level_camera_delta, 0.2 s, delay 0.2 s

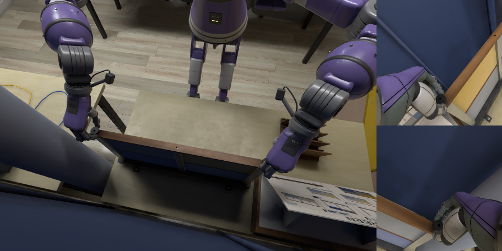R -313 589 259, 0 100 0, -34 0 -94, 17, tips 13 31 124, 24 63 124, 7 63 125, -10 38 59. L 201 589 154, 0 100 0, 53 0 85, 17, tips 16 -32 124, 23 -65 125, 6 -63 124, -10 -38 59. Base. Camera 1657, -4 91 42, 100 4 0

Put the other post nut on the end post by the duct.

R501501499500590499486t502514496i499494498m500492497r500500500 L500501499500538500485t501486495i499510497m500504498r500500500 B500500500
